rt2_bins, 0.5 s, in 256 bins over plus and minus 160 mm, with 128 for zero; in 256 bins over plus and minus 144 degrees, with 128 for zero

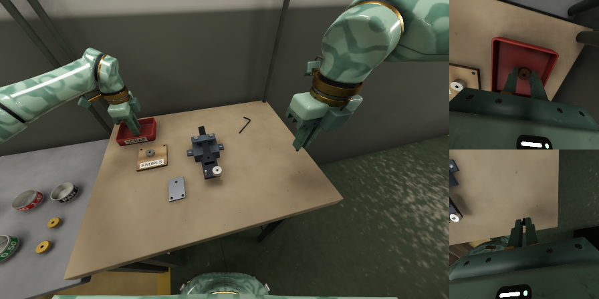R 426 -179 132, 0 0 -100, 27 -96 0, 8. L 596 325 19, -1 1 -100, 97 25 -1, 25. Base. Camera 186 0 390, 65 0 -76, 0 -100 0

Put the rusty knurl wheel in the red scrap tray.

0 128 128 128 128 128 128 255 128 128 128 128 128 128 162 128 128 128
